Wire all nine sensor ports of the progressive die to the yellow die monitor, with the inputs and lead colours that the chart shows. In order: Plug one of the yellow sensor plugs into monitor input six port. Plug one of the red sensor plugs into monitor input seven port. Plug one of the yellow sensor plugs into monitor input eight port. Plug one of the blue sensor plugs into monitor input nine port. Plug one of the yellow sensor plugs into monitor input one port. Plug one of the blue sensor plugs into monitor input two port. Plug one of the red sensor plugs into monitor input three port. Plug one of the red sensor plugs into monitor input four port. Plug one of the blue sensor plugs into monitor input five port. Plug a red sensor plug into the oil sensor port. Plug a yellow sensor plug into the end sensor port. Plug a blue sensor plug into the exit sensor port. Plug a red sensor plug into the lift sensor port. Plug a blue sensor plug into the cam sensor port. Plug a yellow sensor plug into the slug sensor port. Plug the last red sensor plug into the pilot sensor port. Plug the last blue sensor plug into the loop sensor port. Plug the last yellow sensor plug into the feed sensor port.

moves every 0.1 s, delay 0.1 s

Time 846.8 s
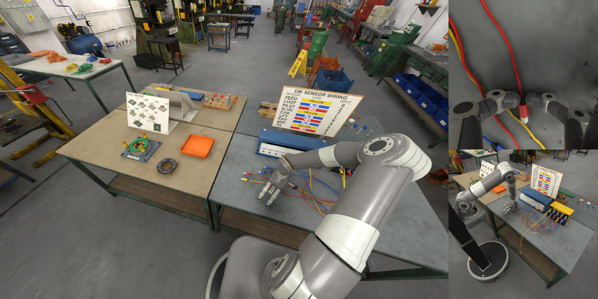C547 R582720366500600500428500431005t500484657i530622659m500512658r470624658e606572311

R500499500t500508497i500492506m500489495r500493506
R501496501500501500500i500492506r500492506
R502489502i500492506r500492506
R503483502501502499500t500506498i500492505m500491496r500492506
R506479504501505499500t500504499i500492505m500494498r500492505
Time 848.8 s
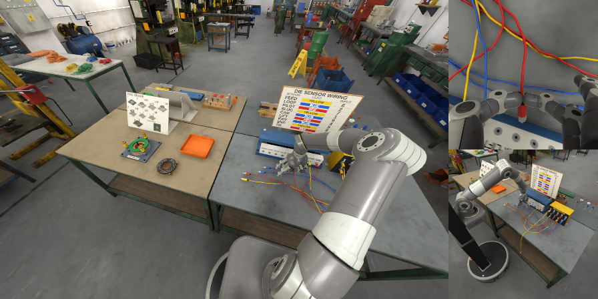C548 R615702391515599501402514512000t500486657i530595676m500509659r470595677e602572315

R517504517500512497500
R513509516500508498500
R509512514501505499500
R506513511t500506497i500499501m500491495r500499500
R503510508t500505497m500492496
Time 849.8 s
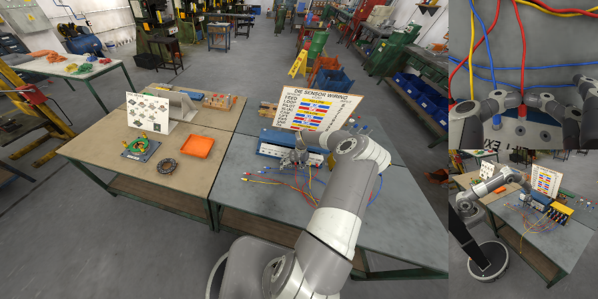C548 R623708401518598498406517529001t500486658i530594676m500510660r470594677e600583322

R500500501
R502498505500501500500
R503496509501502499500
R503497509
R502499506i500502499m500496498r500502499
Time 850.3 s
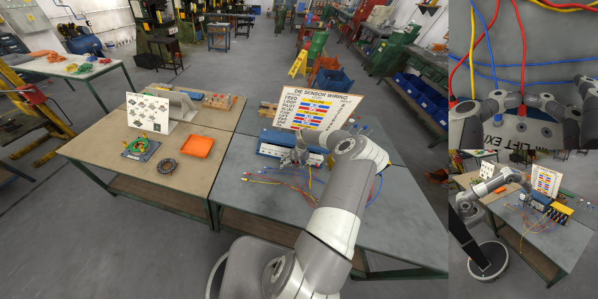C548 R624708404518598499407518531000t500487658i530595676m500509660r470595677e599585324

R502500505i500504498m500495497r500504498
R502500506i500502499m500494497r500502499
R501499506t500504498m500493496
R501498507i500499500m500492496r500499500
R501496508t500505497m500491495
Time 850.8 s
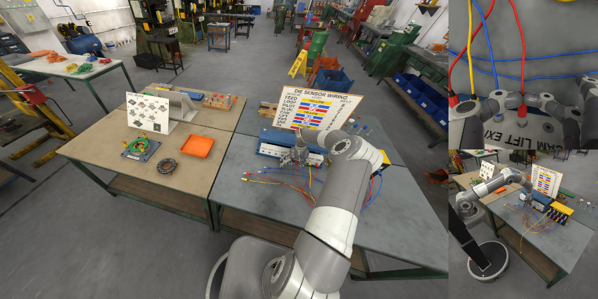C547 R625708406518598498407518531000t500487658i530597675m500509660r470597675e599587325

R501495510t500506497i500501500r500501499
R502496510i500502499m500489493r500502499
R503496511t500507495i500503499m500488492r500503499
R503495511t500508495
Ri500501500m500487491
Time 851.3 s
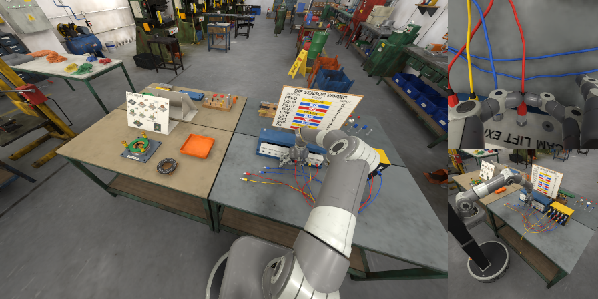C547 R625708407518598498407518531001t500486658i530599674m500510661r470599674e599588326

R502494509i500499500m500486491r500499500
R501494506t500509494i500497501m500485490r500498501
R501494505i500497501r500497501
R501495504
R501496504
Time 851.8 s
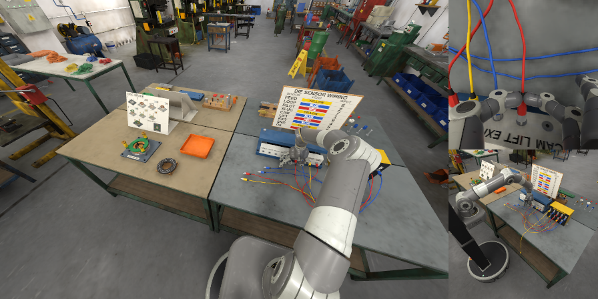C547 R625708406518598499407518531001t500486658i530597675m500510661r470597675e599587325

Ri500498501r500498501
R501497504
hold
hold
R501497501
R500498498
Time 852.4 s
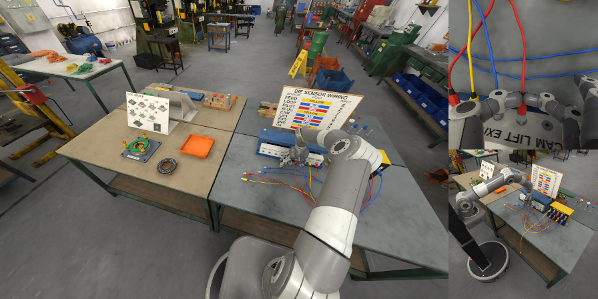C547 R625707406518598499407518531001t500486658i530595676m500510661r470594676e599586325

R498500493
R497502489499499500500
R497503489t500506497i500499501m500490494
R498504492499500501500t500504498m500494496r500499500
hold
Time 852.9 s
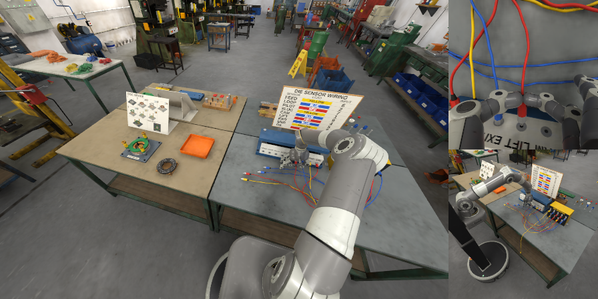C548 R623708402518598498406518530000t500487658i530595676m500509660r470594676e600583323

hold
Rr500501500
hold
hold
R502501505499500500500
R504503510498500501500
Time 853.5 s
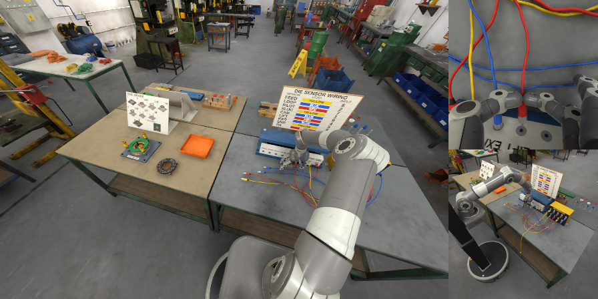C547 R624708402518598497406518530000t500487658i530594677m500510660r470595676e600584324

R503503510
R502501507
R502499505
R502498506
R501497505
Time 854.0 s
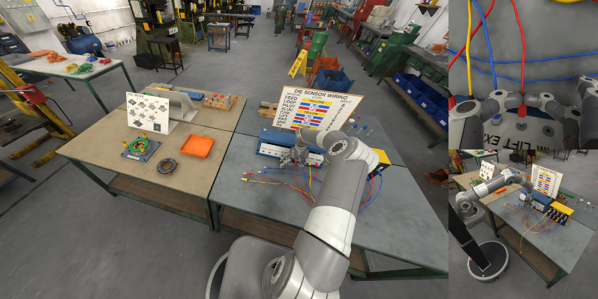C547 R625709406517599496406517530000t500487658i530594677m500510660r470594676e599589326

R500494505t500505497i500501499m500492495
R500492507t500506496m500490494
R500492509t500507496m500489493
R501495510t500508495m500487492
R502497510t500509495m500486492
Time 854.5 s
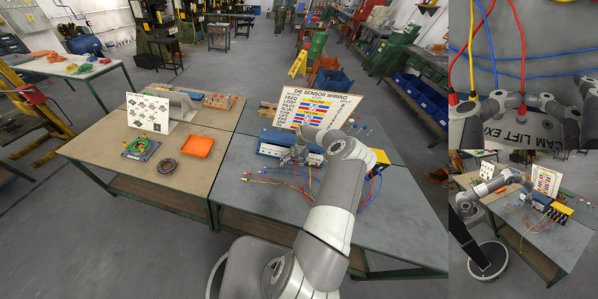C547 R625707408516599496406517530000t500487658i530595676m500510660r470594676e598589327

R502498508m500485491
hold
R501499504
R500499501
R499498499
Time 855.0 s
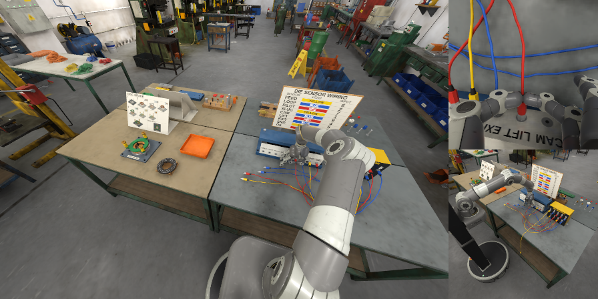C547 R625707408517599496406517530000t500487658i530595676m500510661r470594676e598589327

R499499498
R499499498
R500499498
hold
hold
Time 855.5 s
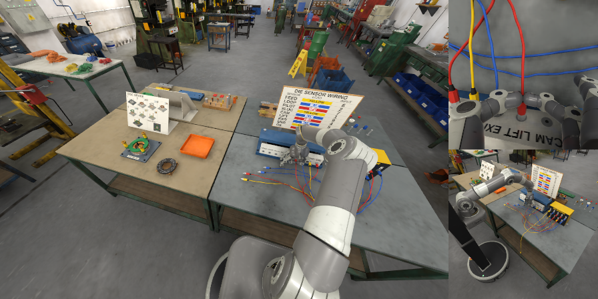C548 R625706407517599496406517530000t500487658i530595676m500510661r470594676e598588326

hold
Rt500505496i500507496m500491493r500508496
Rt500498498i500520489m500501497r500520489
Rt500492499i500522487m500509499r500520488
Rt500491500i500516489m500510500r500516489
R499500500t500493501i500512490r500514489
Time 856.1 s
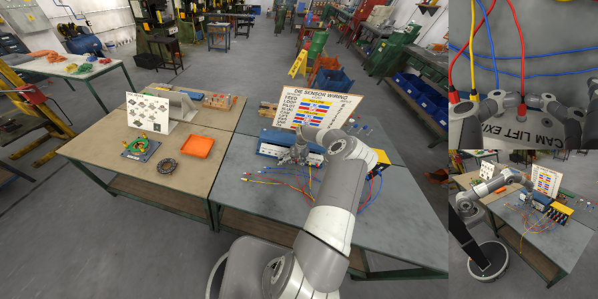C547 R625706407517599496406517530012t500481657i530616664m500516659r470615664e598588326

Rt500497501i500508493m500503501
hold
R500499499
R500497498
R499494496e504495495
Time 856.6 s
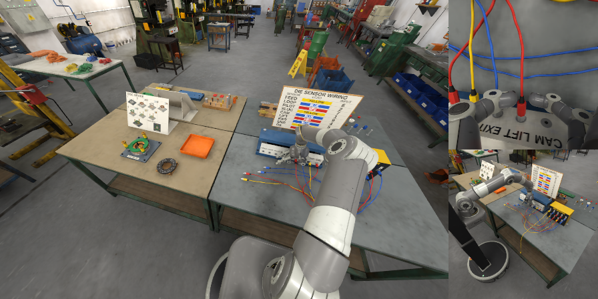C548 R624706407517599496406517530018t500478658i530624657m500519660r470625657e598587326

R497489492500500501500
R496485488500500502500
R493482487500497503500
R489483488500494504500
R486487492500491504500
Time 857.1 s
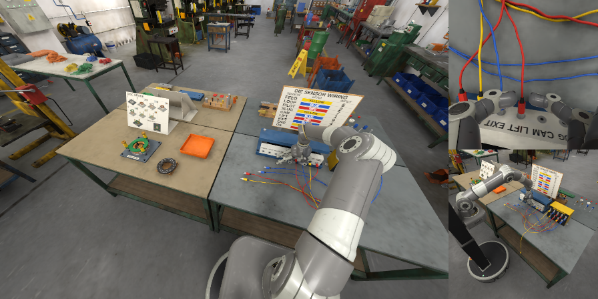C548 R621698401513599497404513525018t500478658i530624657m500519660r470625657e601578319

R483493495499488503500
R480499500499485503500
R479502504500484502500
R479504504500483502500
R479504504500482502500
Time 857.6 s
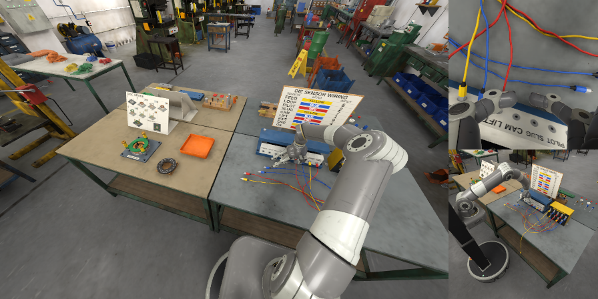C548 R610697401509600500400509497018t500478658i530624657m500519660r470625657e600575318

R480505504500482502500
R479504505500483502500
R479504504499483502500
R478504504499483502500
R479504504500483502500
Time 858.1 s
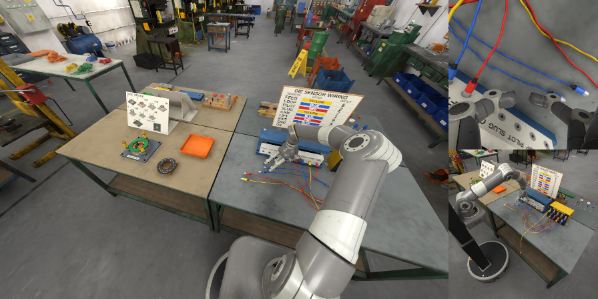C548 R598699404505600501407505464018t500478658i530624657m500519660r470625657e599577320

R480504504500483502500
R479504504499483502500
R478504505499482501500
R479504505499482501500e498508506
R480503504499483502500
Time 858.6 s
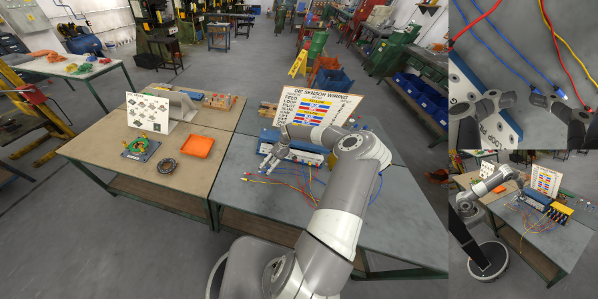C548 R587702406502600501424502435018t500478658i530624657m500519660r470625657e598580323

R483503504499486502500
R485502504499488501500
R488502502500491500500
R493502501500495500500
hold
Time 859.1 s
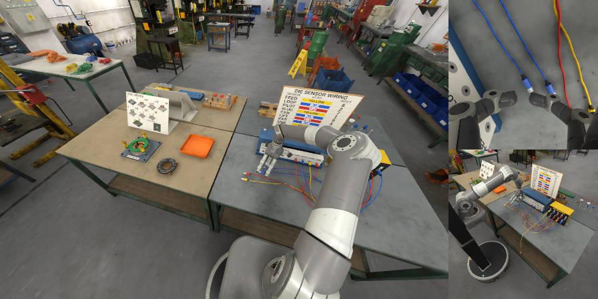C548 R580703408500600500439500421018t500478658i530624657m500519660r470625657e596583325

R500500500
hold
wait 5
R501500500
hold
hold
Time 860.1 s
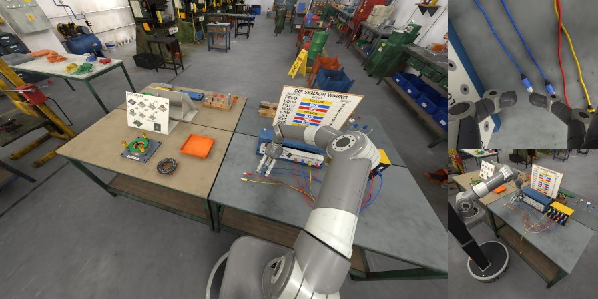C548 R580703408500600500439500421018t500478658i530624657m500519660r470625657e596583325

hold
R502506498t500498500m500502500
R504513497500499500500
R506522496
R507527495
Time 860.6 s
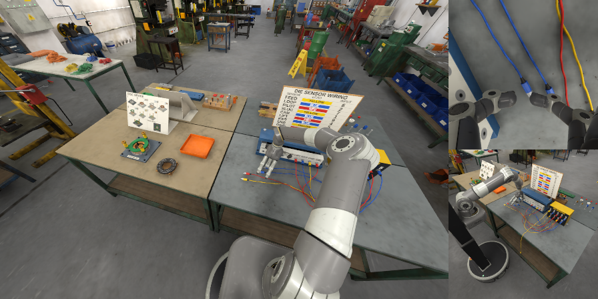C548 R581709407500600500440500420021t500477658i530624657m500521660r470625657e597586326

R506527495
R503522497
R500516499
R500509500
R500504500
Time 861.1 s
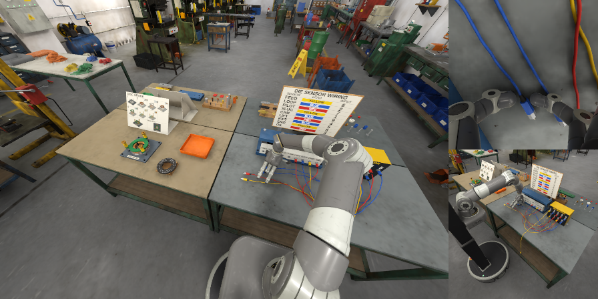C548 R583719405500600500440500420021t500477658i530624657m500521660r470625657e598592327

hold
hold
Rt500506500m500495500
hold
hold
Rt500503500m500496500
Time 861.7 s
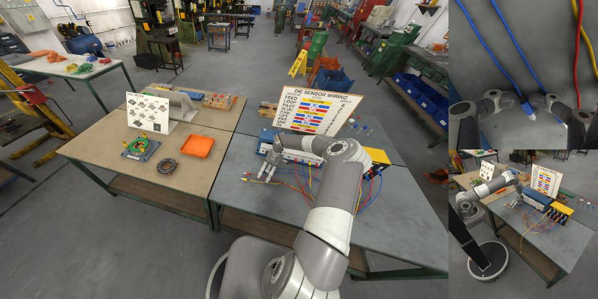C547 R583719406500600500440500420013t500481657i530625657m500517660r470625657e598592328

Rt500502501m500496501
Rt500499500m500498500
Rt500503498i500497503m500493497r500495504
Rt500507496i500494505m500488493r500493506
R501500500t500508496i500493506m500487493r500493506
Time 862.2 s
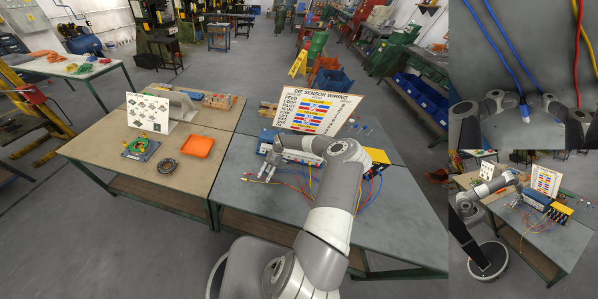C548 R583719406500600500440500420005t500483657i530624657m500512658r470622659e598592328

R501498500t500507497i500493506r500492506
R501493500t500507497i500492506r500492506
R502486500501501500500t500507497i500492506m500490496r500492506
R504480499501504500500t500506498i500492506m500492497r500492505e505487492
R506477498501507499500t500504499i500492505m500495499r500492505
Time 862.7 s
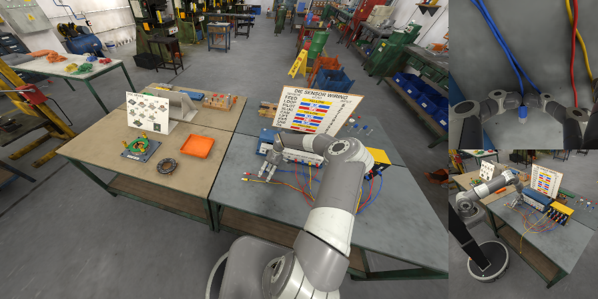C548 R583715405500600500439500421000t500486657i530615664m500509658r470612667e599588325

R507479498502510499500t500503499i500492505m500496499r500492505
R510483498502514499500t500504498i500492505m500495498r500492505
R513488497501516499500i500492505m500494497r500492504
R514492497501517499500t500505497i500492504m500493496
R513495497502517498500t500506497i500492504m500491496
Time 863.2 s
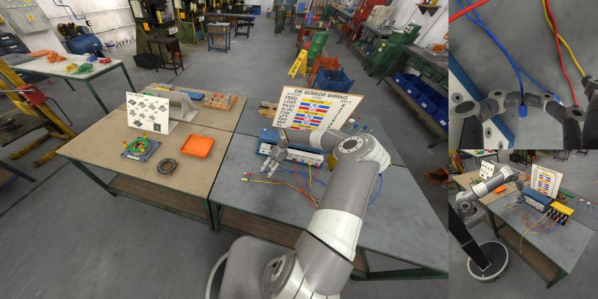C548 R589706404502600503421503438001t500486657i530603672m500510659r470599675e600581321

R513496497502517498500t500507497i500493503m500490495r500497501
R514497497501517498500t500508496m500489494
R514497498501517498500t500509495m500487493
R513496498501517497500i500499501
R513496497501518497500t500507496m500489494
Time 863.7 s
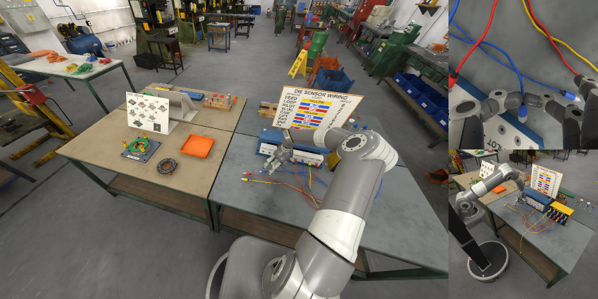C548 R596704402507600504406508468000t500487657i530595676m500509659r470595676e598577320

R513496497501518498500t500505497i500503499m500493496r500503499e499496498
R514496497501517498500t500503499i500508496m500496499r500507497e500497498
R514496497501517497500i500512494r500511494e497497500
R513496497500517497500i500512493r500512493
R513498498500517497500i500509495r500510494
